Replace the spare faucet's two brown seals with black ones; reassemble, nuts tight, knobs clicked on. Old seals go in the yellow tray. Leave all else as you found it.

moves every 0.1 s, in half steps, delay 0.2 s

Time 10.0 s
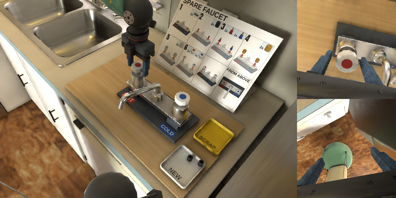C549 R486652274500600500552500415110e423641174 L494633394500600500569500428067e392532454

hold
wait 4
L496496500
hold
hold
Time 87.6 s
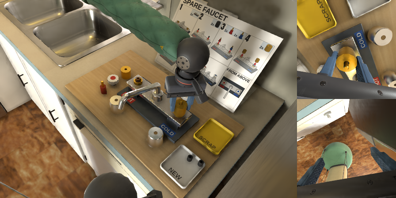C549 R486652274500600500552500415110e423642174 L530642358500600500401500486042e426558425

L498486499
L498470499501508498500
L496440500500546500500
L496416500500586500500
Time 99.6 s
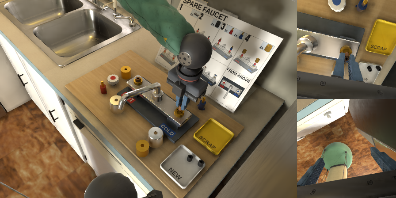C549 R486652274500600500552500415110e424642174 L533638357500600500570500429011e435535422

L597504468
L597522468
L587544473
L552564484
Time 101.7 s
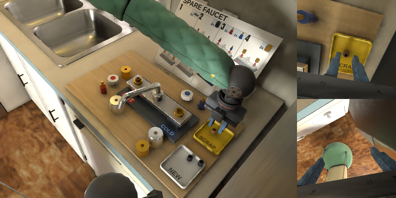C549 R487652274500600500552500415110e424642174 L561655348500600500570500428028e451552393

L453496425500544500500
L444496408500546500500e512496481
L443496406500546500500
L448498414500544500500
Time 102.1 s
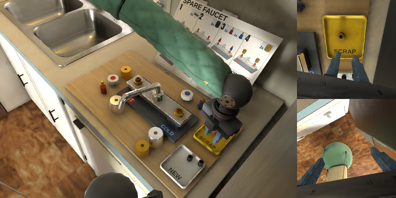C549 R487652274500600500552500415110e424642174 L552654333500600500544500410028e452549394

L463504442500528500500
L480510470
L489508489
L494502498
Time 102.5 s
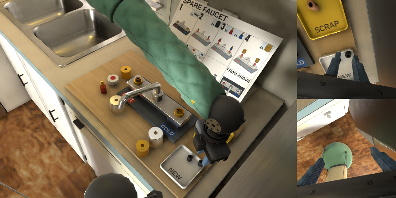C549 R487652273500600500552500415110e424642174 L545655320501600501524501403028e453548392

hold
hold
L498506499
L500516500
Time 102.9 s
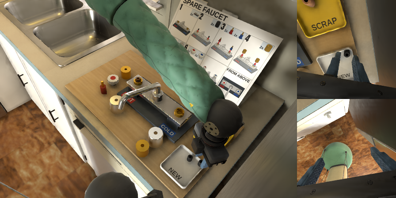C549 R487652274500600500552500415110e424642174 L544656319500600500525500403028e453549391

L500516500
L499508502
hold
L497498501
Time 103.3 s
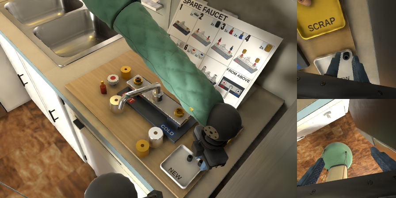C549 R487652274500600500552500415110e424642174 L545659319500600500525500403028e453551390

L496496500500500500481
hold
L497496501
hold
hold
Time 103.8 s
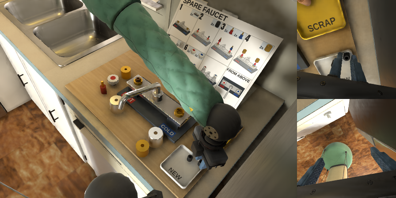C549 R487652274500600500552500415110e424642174 L544659319500600500525500403015e453551390

hold
L497486501
L497470501498500499497
L497440501
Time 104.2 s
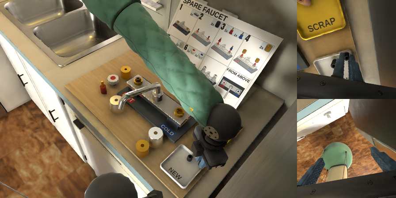C549 R487652274500600500552500415110e424642174 L545659319500600500525500403011e453551390

L494416504500498500500
L486408524500490500500
L478412549500482500500
L467440575499478502500
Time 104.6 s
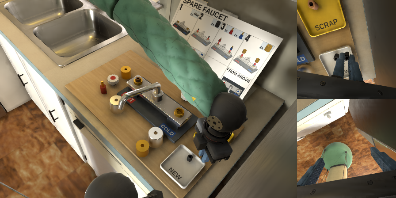C549 R487652274500600500552500415110e424642174 L545648319500600500525500403011e453544393

L462468594499476502500
L457486606500476500500
L457494606500478500500
L460498594500478500500e459496552
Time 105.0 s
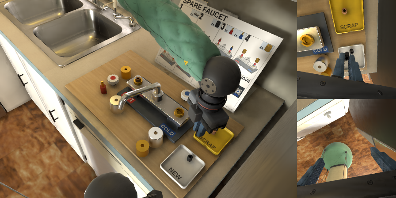C549 R487652274500600500552500415110e424642174 L539635334500600500540500408011e445535408

L467498575500478500500
L479502547500476500500
L488510523499476502500
L495524507499478502500
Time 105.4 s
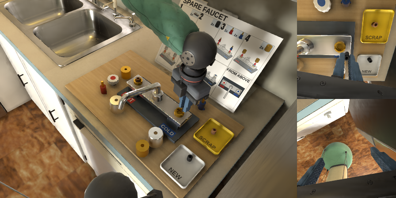C549 R487652274500600500552500415110e423642174 L531635355501600500555499416011e434532423

L497534503502480501500
L496528500500486500500
L496514500
L497502501501500498500
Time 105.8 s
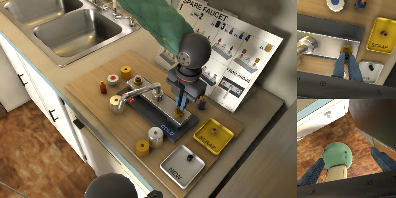C549 R487652274500600500552500415110e424642174 L530641358500600500569500428011e433537423

hold
hold
hold
L496500500
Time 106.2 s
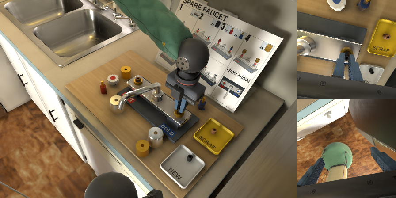C549 R487652274500600500552500415110e424642174 L530642358500600500570500429011e433537423

L496502500
L496506500
L496508500
hold
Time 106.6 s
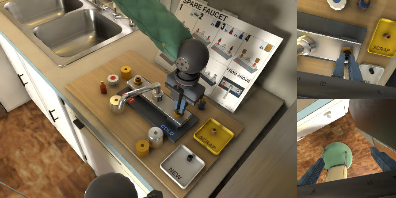C549 R487652274500600500552500415110e424642174 L530643358500600500570500428011e433538423

L497498501
hold
hold
L498496499500500500518
hold
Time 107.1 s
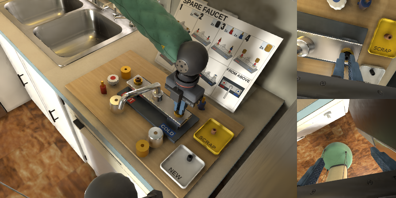C549 R487652274500600500552500415110e424642174 L530644358500600500570500428011e433538423

hold
L496498500
L496496500
L497484501
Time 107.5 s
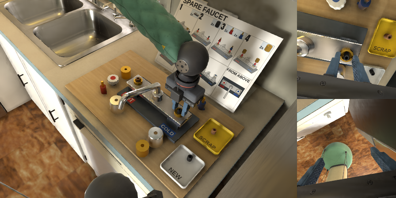C549 R487652274500600500552500415110e424642174 L530644357500600500570500428029e433538423

L497468503
L497448507
L498440516
L499454545
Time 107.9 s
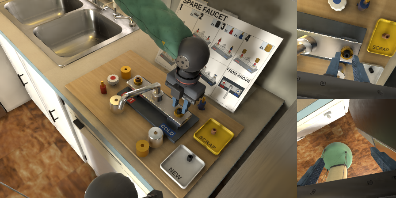C549 R487652274500600500552500415110e424642174 L530638358500600500570500428029e432535424

L498476579
L489490601e467498532
L474496606e456498540
L450498603e444498548
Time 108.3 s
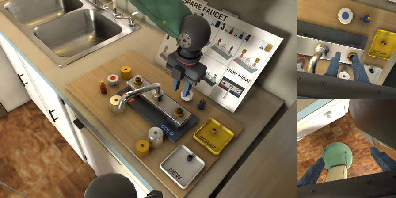C549 R487652274500600500552500415110e424642174 L529632373500600500570500428029e426531431

L429496585
L408496562
L396502538
L395520520
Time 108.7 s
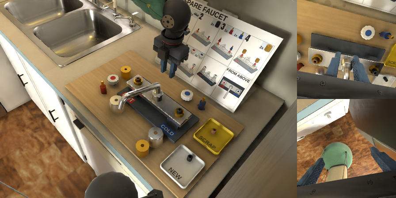C549 R487652274500600500552500415110e423642174 L518632391500600500570500429029e414529441

L405538507
L434540499
L464526498e492512503
L484514498
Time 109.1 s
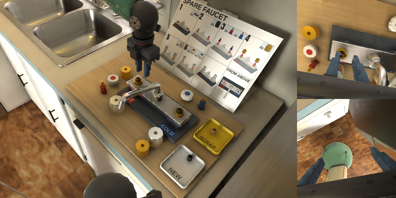C549 R486652274500600500552500415110e423642174 L497638394501600500570500428029e398530451

L494502498
hold
hold
L496506498
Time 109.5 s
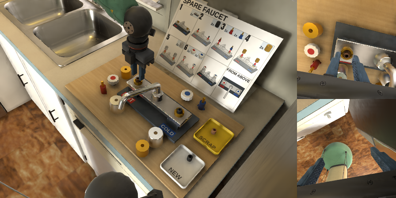C549 R487652274500600500552500415110e424642174 L494641394500600500570500428029e396530452

L496516498
L498516499
L499510497
hold
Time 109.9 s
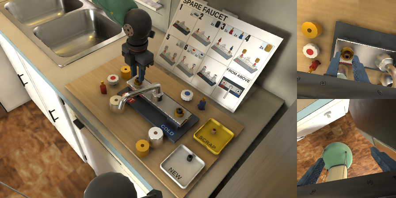C549 R486652274500600500552500415110e424642174 L494643394500600500570500428029e396532452

hold
L498496499500500500480
hold
hold
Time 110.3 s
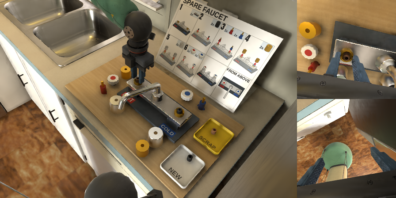C549 R487652274500600500552500415110e424642174 L494644394500600500570500428029e396532452

hold
hold
hold
L498482499
L498466499
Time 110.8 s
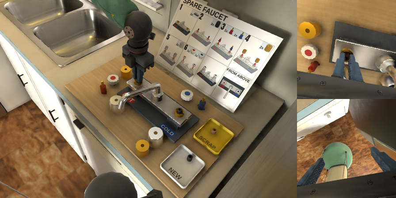C549 R487652274500600500552500415110e424642174 L494644394500600500570500428011e397533452

L498456499
L504454500
L531468498
L563488493
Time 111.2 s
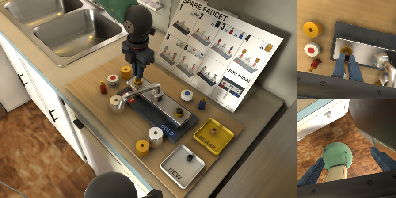C549 R487652274500600500552500415110e424642174 L494639394500600500570500428011e396530452

L592498486
L610498478e591516442
L611498465e600516430
L610494452
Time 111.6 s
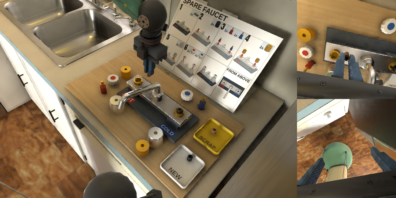C549 R486652274500600500552500415110e424642174 L507635393500600500570500428011e405530447

L598494440
L590496428
L582496417
L572496408
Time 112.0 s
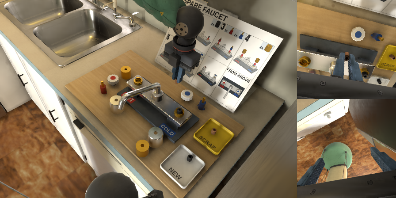C549 R487652274500600500552500415110e423642174 L534635381499600500570500429011e429534428

L560498399
L547508396
L537532394e563536405
L526558405
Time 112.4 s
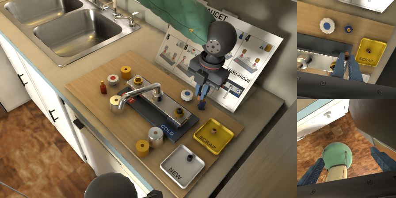C549 R487652274500600500552500415110e424642174 L548635363499600500570500429011e440536415

L513574436
L503578467
L497566490
L496550498
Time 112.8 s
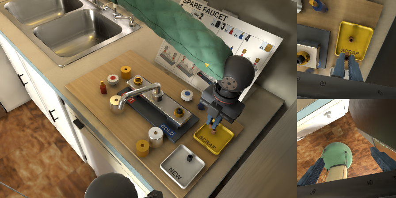C549 R487652273500600500552500415110e424642174 L554647343499600500570501428011e450545398

L497526503
L496510500501500498517
hold
L496498498
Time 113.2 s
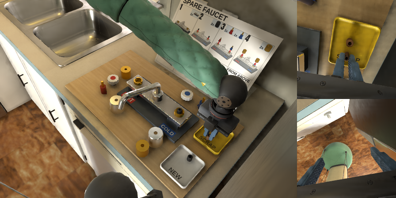C549 R487652274500600500552500415110e424642174 L555659342500600500570500429011e450552394

hold
hold
hold
hold
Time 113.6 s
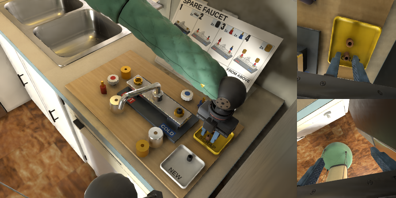C549 R487652274500600500552500415110e424642174 L555659342500600500570500429028e450552394

L497482501
L496466498
L493444495
L483432489
L462444465
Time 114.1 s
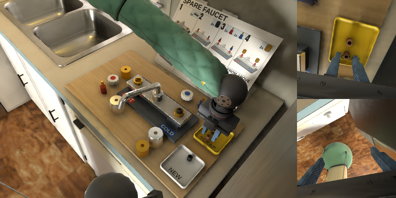C549 R487652274500600500552500415110e424642174 L554655341500600500570500429028e450549396

L442478442
L432518429
L431544431
L449542449497500501500
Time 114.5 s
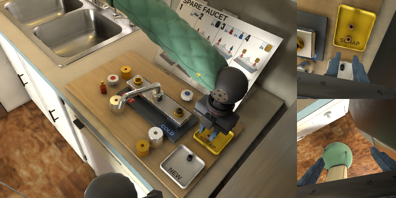C549 R487652274500600500552500415110e423642174 L547647334501600500570500429028e449543400

L471528471e504518484
L487510490e505508487
L494500498e505514487
hold
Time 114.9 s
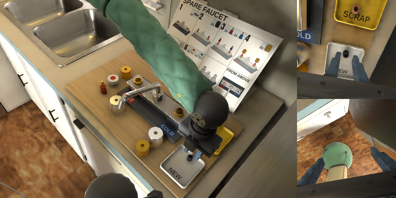C549 R487652274500600500552500415110e424642174 L537655323500600500570500429028e449547399

hold
L495506502
L495516502
L497516503
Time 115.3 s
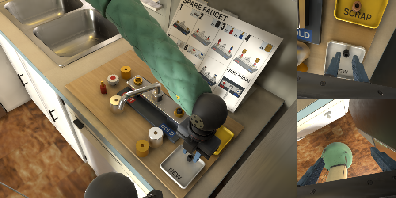C549 R487652274500600500552500415110e424642174 L537656323500600500570500429028e449547399

L497510501
hold
hold
L497496501500500500481
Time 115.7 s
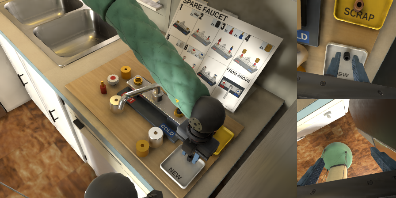C549 R487652274500600500552500415110e424642174 L537659323500600499570500429028e449550398

hold
hold
hold
hold
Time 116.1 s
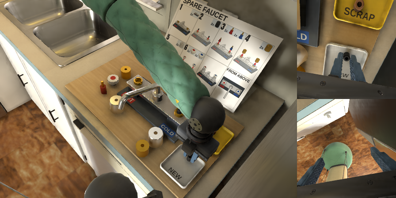C549 R487652274500600500552500415110e424642174 L537659323500600500570500429015e449550398

hold
L496486498
L496468500500500500497
L497436503
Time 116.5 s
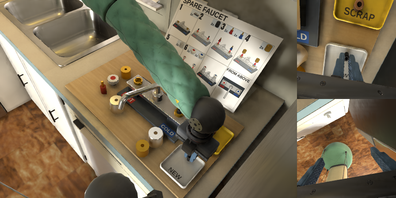C549 R487652274500600500552500415110e424642174 L536659323500600500570500429011e449550398

L501410509
L508408533
L514428562
L520456590500500500500
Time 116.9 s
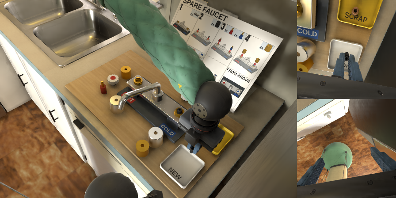C549 R487652274500600500552500415110e424642174 L537645325500600500570500428010e448542401

L519482612
L509494616
L499496618
L482496614e461498547
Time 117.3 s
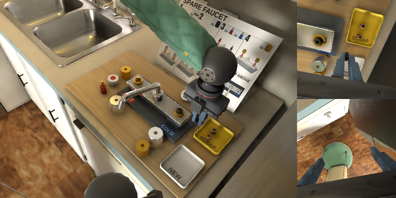C549 R487652274500600500552500415110e424642174 L541637345500600500570500429010e444537410

L467496614e455496553
L446496606e443496561
L428498598e438496563
L412498583
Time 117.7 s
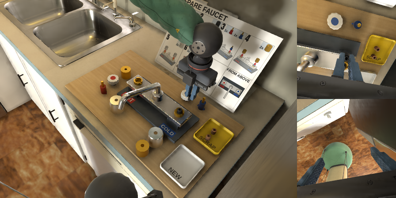C549 R487652274500600500552500415110e423642174 L537637370500600499570500428010e434535423

L402496570
L395498552
L389498544
L392498532
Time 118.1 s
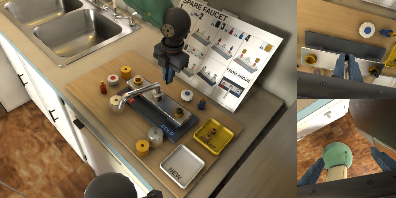C549 R487652274500600500552500415110e423642174 L515637388501600500570499429010e412531443

L407498522
L436498513e464496520
L465500505
L487512499
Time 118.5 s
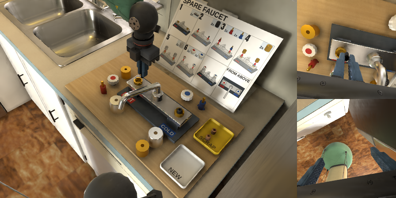C549 R486652274500600500552500415110e423642174 L496637394501600500570499428010e396529452

L496524498
L501520498
L498514499
hold
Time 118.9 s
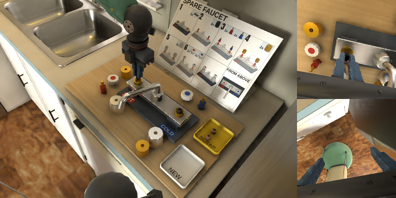C549 R487652274500600500552500415110e423641174 L494641394500600500570500429011e396530452

hold
hold
hold
hold
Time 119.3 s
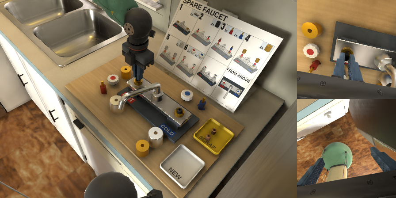C549 R486652274500600500552500415110e423641174 L494642394500600500570500429011e396531452

hold
L499500497
hold
hold
L498496499
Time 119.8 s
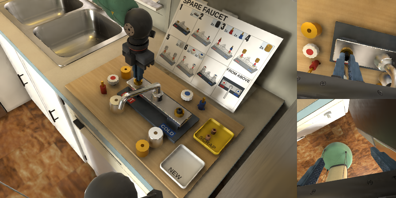C549 R487652274500600500552500415110e423641174 L494642394500600500570500429011e396531452

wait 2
L498500499
L498502499
L498506499
L498506499
hold
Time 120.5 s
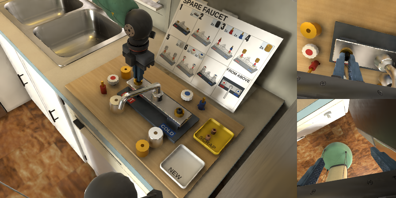C549 R487652274500600500552500415110e423641174 L495644394500600500570500429011e397532452

hold
L498498499
hold
L498498499500500500518
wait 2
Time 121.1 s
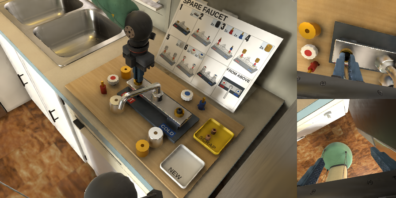C549 R487652274500600500552500415110e423641174 L495644394500600500570500429011e397532452

hold
L497494501
L496484500
L496472498
L494462500
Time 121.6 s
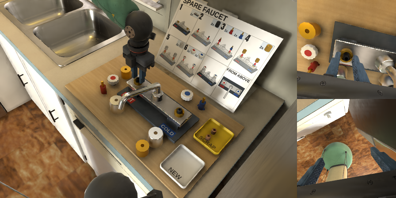C549 R487652274500600500552500415110e423641174 L495644394500600500570500429029e396532452

L485460500500500500512
L456472502
L426488500e457488521
L404502502
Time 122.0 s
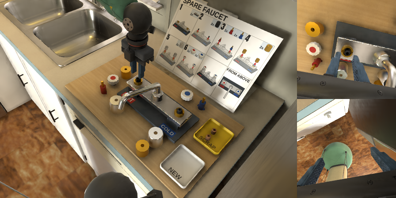C549 R487652274500600500552500415110e423641174 L493637394500600500570500429029e394529453

L395510503
L394532505
L406550503
L435546500
